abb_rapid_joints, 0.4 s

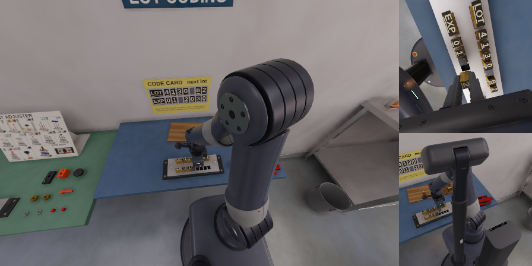R joints -24 22 119 0 40 -65, 329 121 93, -1 -1 -100, 100 0 -1, 15. Torso joints 542. Base. Head -6 50. Camera 17 146 713, 63 -7 -77, -11 -99 0
MoveAbsJ [-24.4,22.0,119.0,-0.4,39.6,-65.5], vmax, fine, tool0;
g_MoveTo 15.1;
Set_torso [541.9];
Set_base [0.0,0.0,0.0];
Set_head [-6.2,50.4];

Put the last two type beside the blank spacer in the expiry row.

MoveAbsJ [-24.5,24.6,119.7,-0.3,35.9,-65.4], vmax, fine, tool0;
g_MoveTo 0.0;
